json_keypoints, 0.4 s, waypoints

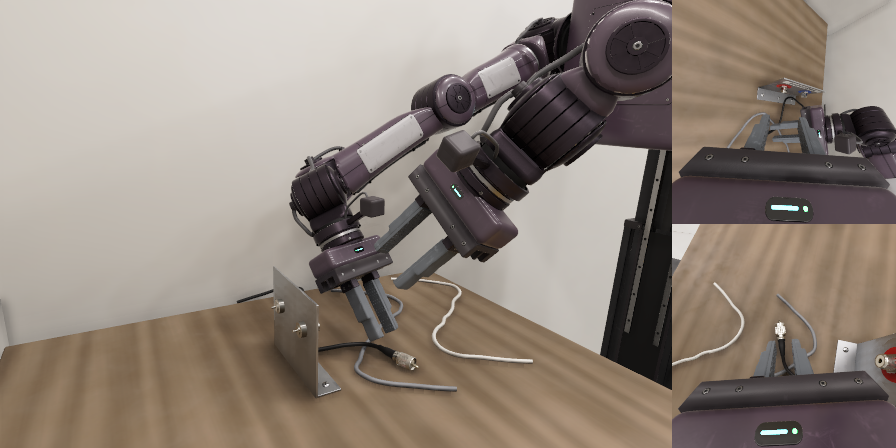R 585 34 846, -23 55 -80, 92 38 -1, 22. L 612 109 969, 45 -49 -75, 7 -82 57, 40. Camera 861 511 1133, -38 -89 -25, -92 39 2
{"right": {"points": [613.0, -32.1, 942.6, 565.5, 25.6, 846.4, 604.2, 41.7, 846.1]}, "left": {"points": [558.3, 167.0, 1059.0, 614.5, 84.0, 986.6, 610.3, 133.1, 952.0]}}

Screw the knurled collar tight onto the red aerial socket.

{"right": {"points": [612.7, -26.5, 916.3, 563.1, 28.0, 819.3, 600.9, 46.2, 819.2]}, "left": {"points": [558.1, 167.1, 1058.6, 614.4, 84.1, 986.2, 610.1, 133.3, 951.6]}}
